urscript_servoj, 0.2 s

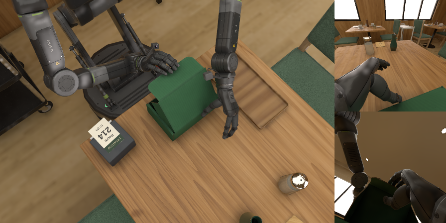R joints 39 18 -100 87 -98 -91 118, 421 26 923, 97 24 8, -9 0 100, 39, tips 15 22 124, 21 76 124, 4 77 125, -13 76 122, -27 71 110. L joints 75 24 -104 65 45 -12 91, 641 27 835, 9 -62 -78, -99 -1 -11, 96, tips 17 6 124, 21 -106 124, 4 -106 125, -12 -107 122, -28 -104 102. Torso joints 311. Base. Camera 808 -311 1891, -28 21 -94, 63 78 -1
servoj([0.6816, 0.3173, -1.7450, 1.5159, -1.7184, -1.5934, 2.0669]) # right
rq_move(150) # right
set_thumb([0.015, 0.022, 0.124]) # right
set_index([0.021, 0.076, 0.124]) # right
set_middle([0.004, 0.077, 0.125]) # right
set_ring([-0.013, 0.076, 0.122]) # right
set_little([-0.027, 0.071, 0.110]) # right
servoj([1.3050, 0.4119, -1.8125, 1.1389, 0.7899, -0.2099, 1.5850]) # left
rq_move(0) # left
set_thumb([0.017, 0.006, 0.124]) # left
set_index([0.021, -0.106, 0.124]) # left
set_middle([0.004, -0.106, 0.125]) # left
set_ring([-0.012, -0.107, 0.122]) # left
set_little([-0.028, -0.104, 0.102]) # left
set_torso([0.311])
set_base([0.000, 0.000, 0.0000])

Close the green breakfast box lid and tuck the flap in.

servoj([0.6662, 0.3960, -1.7163, 1.8436, -1.5310, -1.5151, 1.8396]) # right
rq_move(113) # right
set_thumb([0.015, 0.015, 0.124]) # right
set_index([0.021, 0.081, 0.125]) # right
set_middle([0.004, 0.080, 0.126]) # right
set_ring([-0.013, 0.081, 0.122]) # right
set_little([-0.027, 0.086, 0.109]) # right
servoj([1.3059, 0.4141, -1.8108, 1.1434, 0.7886, -0.2128, 1.5858]) # left
set_thumb([0.016, 0.008, 0.124]) # left
set_little([-0.029, -0.104, 0.102]) # left
set_base([0.000, 0.000, 0.0002])
